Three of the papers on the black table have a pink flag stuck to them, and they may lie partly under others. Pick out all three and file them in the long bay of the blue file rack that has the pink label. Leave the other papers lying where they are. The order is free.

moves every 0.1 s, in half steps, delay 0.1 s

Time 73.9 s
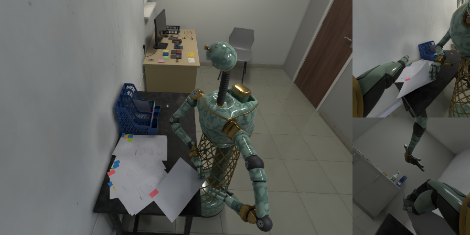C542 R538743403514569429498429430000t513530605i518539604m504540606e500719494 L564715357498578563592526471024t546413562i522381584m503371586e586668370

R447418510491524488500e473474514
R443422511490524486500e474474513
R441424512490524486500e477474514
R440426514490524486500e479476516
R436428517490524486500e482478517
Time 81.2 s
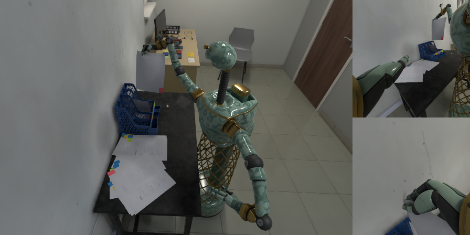C542 R445638567439544434430508571000t514531605i518540605m504539606e510661554 L564715358498578563592526471025t546413562i522379581m503371586e586668370

R498500499502490501500
hold
hold
hold
hold
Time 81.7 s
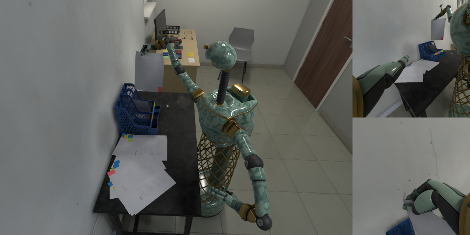C542 R444638566442544432426506567000t514531605i518540605m504539606e510659553 L564715358498578562592526471025t546413562i522379581m503371586e586668370

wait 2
R498506501
R490514503501500502500
R478528504
R466540505499502502500
R458552507
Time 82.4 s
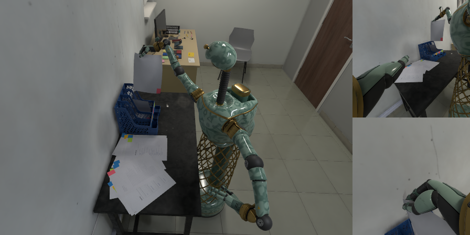C542 R439644567441544432426505567000t514531605i518540605m504539606e509664554 L564715358498578563592526471025t546413562i522379581m503371586e586668370

R454560506501502504500
R458564505
R464566505501502502500
R472568505500502500500
R478570504499502498500
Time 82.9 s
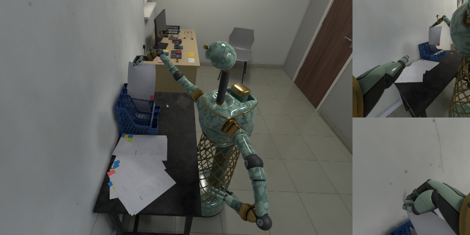C542 R427662568440543433427504568000t514531605i518540605m504539606e509674557 L564715358498578562592526471025t546413562i522379581m503371586e586668370

R480568503499502498500
R480566503499502498500
R482560503499502496500
R485554504500504494500
R486548504500504494500
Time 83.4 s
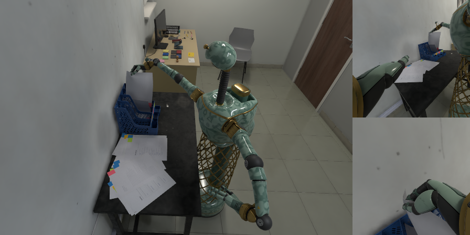C542 R421680569439545434429506570000t514531605i518540605m504539606e510679558 L564715358498578562592526471025t546413562i522379581m503371586e586668370

R486544502500502494500
R488542501500502494500
R490538501500504494500
R492536502
R494534502499502496500
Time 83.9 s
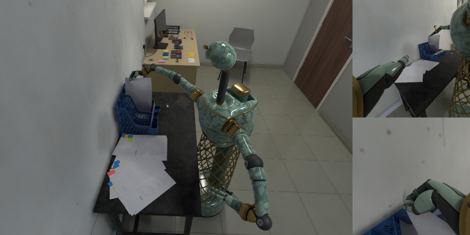C542 R417692570440548436431510572000t514531605i518540605m504539606e508678556 L564715358498578562592526471025t546413562i522379581m503371586e586668370

R494534500499502496500
R493534498501504496500
R495528489505506495500
R498520476509510494500
R502510462511516495500
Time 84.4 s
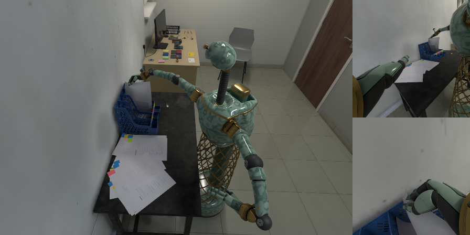C542 R414701568439553441436512576000t514531605i518540605m504539606e508680556 L564715358498578562592526471025t546413562i522379581m503371586e586668370

R505500455514520498500
R504494451516520500500
R501496450518520499500
R501496456516520498500
R501496465512518499500
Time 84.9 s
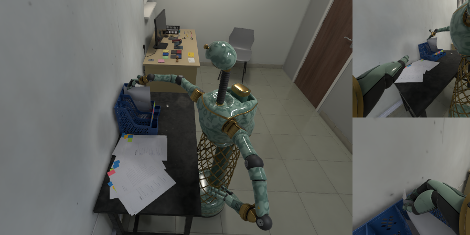C542 R414701556432561460450501586000t514531605i518539604m504539606e512681558 L564715358498578562592526471025t546413562i522379581m503371586e586668370

R502498475508512500500
R502500485504506501500
R503500495
R502500499500502500500
R502498501
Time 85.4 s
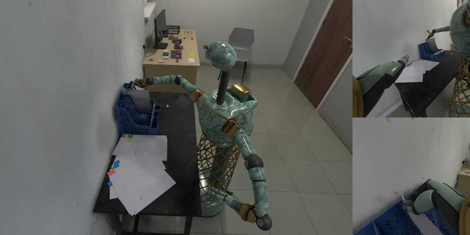C542 R414701552429563469457496590000t514531605i518539604m504539606e510680557 L564715358498578562592526471025t546413562i522379581m503371586e586668370

hold
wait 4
Rm500496498
Rt499508497i499498499m500499498
Rt499504499i499503501m500504500
Rt499502500i500507501m500507500
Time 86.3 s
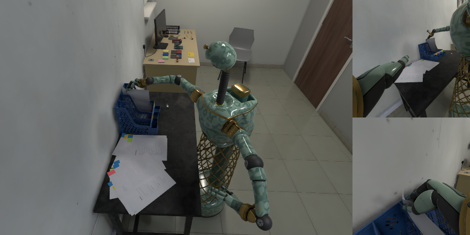C542 R414701552429563469457496590000t514531605i518539604m504539606e510680557 L564715358498578563592526471025t546413562i522379581m503371586e586668370

Rt499501500i500507501m500506500
Ri500505500m500505500
Rt499498500i500505500m500504500
Rt500497500m500503500
Ri500502500
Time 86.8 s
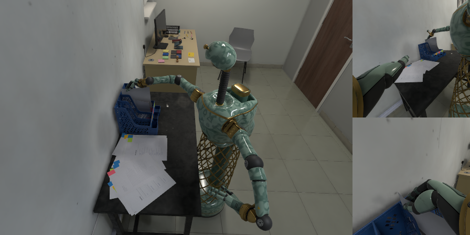C542 R414701552429563469457496590004t513531605i518548605m504548605e510680557 L564715357498578563592526471025t546413562i522379581m503371586e586668370

hold
Rt500496500i500503500m500503500
Ri500504500m500504500
hold
hold
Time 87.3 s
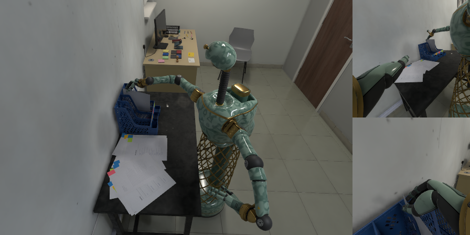C542 R414701552429563469457496590013t513527605i518552605m504552605e510680557 L564715357498578563592526471025t546413562i522379581m503371586e586668370

Rt500497500i500503500m500503500
Rt500496500i500504500m500504500 L502504506496500501500
Ri500503500m500503500 L499510511492500502500
R507490504500498500500t500494500i500505500m500505500 L494518518484500502500
R514480507500496500500t500497500i500503500m500503500 L493526527478502502500
